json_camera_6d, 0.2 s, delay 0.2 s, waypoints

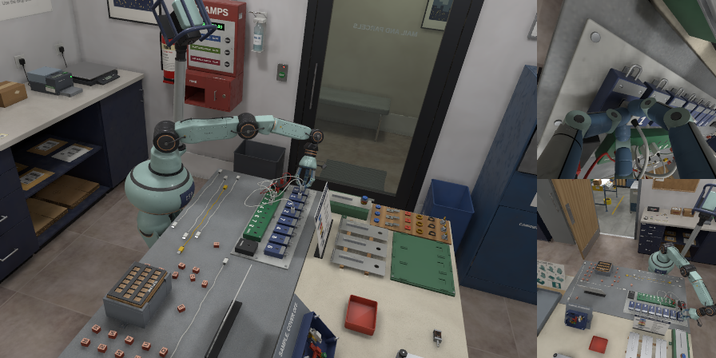R 175 33 2021, -21 98 4, -20 0 -98, 4, tips 0 -4 142, 13 3 145, -13 2 145. Base. Camera 2023, 8 -85 -53
{"arm": {"position": [0.175, 0.033, 2.021], "rotation": [0.955, 0.219, -0.200, -0.204, -0.003, -0.979], "gripper": 0.004, "thumb": [0.000, -0.004, 0.142], "index": [0.013, 0.003, 0.145], "middle": [-0.013, 0.002, 0.145]}, "base": [0.000, 0.000, 0.000]}

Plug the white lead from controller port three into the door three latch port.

{"arm": {"position": [0.174, 0.039, 2.024], "rotation": [0.955, 0.220, -0.199, -0.201, -0.011, -0.979], "gripper": 0.016, "thumb": [0.000, 0.010, 0.132], "index": [-0.017, -0.010, 0.124], "middle": [0.016, -0.010, 0.124]}, "base": [0.000, 0.000, 0.000]}
